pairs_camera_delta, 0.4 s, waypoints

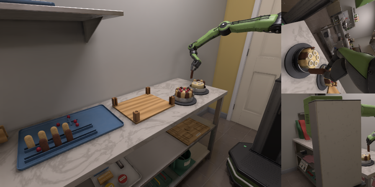R 467 -214 1279, -46 89 4, 58 34 -74, 0, tips 15 36 124, 16 56 125, 6 45 63, -10 43 55. Base. Camera 1323, -3 -92 -39

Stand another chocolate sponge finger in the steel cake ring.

position x=+1 y=+40 z=+17 rotation rx=+0.1 ry=+0.2 rz=+0.1 thumb thumb_x=+1 thumb_y=+9 thumb_z=-4 index index_x=+2 index_y=-10 index_z=-3 middle middle_x=+0 middle_y=+0 middle_z=+0 ring ring_x=+0 ring_y=-1 ring_z=+0 | base forward=+0 left=+0 turn_left=+0.0
